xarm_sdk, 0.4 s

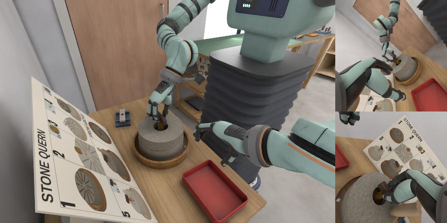R 480 44 932, 0 -1 -100, 98 18 0, 9, tips 15 27 105, 18 50 105, 3 47 106. L 455 247 967, 6 -34 -94, -16 93 -34, 63, tips 13 -1 105, 18 -77 106, 4 -77 105. Base. Camera 681 425 1262, -42 -70 -58, -86 51 1
right.set_servo_cartesian([479.7, 44.0, 931.6, -179.8, 0.3, 100.7])
right.set_gripper_position(93)
right.move_thumb(14.6, 27.1, 104.6)
right.move_index(18.2, 49.6, 105.1)
right.move_middle(3.1, 47.4, 105.6)
left.set_servo_cartesian([455.4, 247.0, 966.7, -160.1, 0.0, -170.1])
left.set_gripper_position(664)
left.move_thumb(13.0, -1.5, 104.9)
left.move_index(17.6, -77.2, 105.8)
left.move_middle(3.5, -77.0, 105.3)
base.move(0.0, 0.0, 0.0)

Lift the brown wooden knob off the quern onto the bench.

right.set_servo_cartesian([480.2, 43.1, 937.6, -179.9, 0.1, 122.0])
right.set_gripper_position(0)
right.move_thumb(12.7, 40.1, 99.7)
right.move_index(17.5, 39.9, 101.3)
right.move_middle(3.8, 42.1, 103.1)
left.set_servo_cartesian([455.1, 246.8, 966.9, -160.1, 0.0, -170.1])
left.set_gripper_position(667)
left.move_thumb(13.1, -1.2, 104.9)
left.move_index(17.6, -77.4, 105.7)
left.move_middle(3.6, -76.8, 105.3)
base.move(-0.1, -0.1, 0.0)
